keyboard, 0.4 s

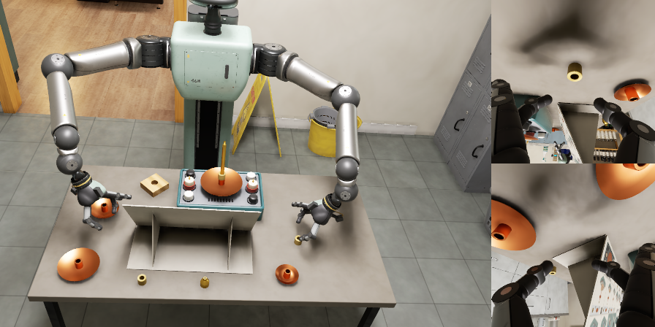R -359 1141 999, 44 88 -17, 44 -4 90, 58, tips 0 -40 141, 23 100 132, 0 35 138, -23 103 129. L 307 1172 1034, -50 86 -2, 4 0 -100, 62, tips 0 41 139, 23 -98 133, 0 -39 141, -23 -102 129. Base. Camera 1245, 6 65 76, 100 -9 0

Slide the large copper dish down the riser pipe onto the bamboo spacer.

R> a48 f14 s93 k2 e12 l1 z2 thumb 0 0 -4 middle 0 4 -1 ring 0 1 -2
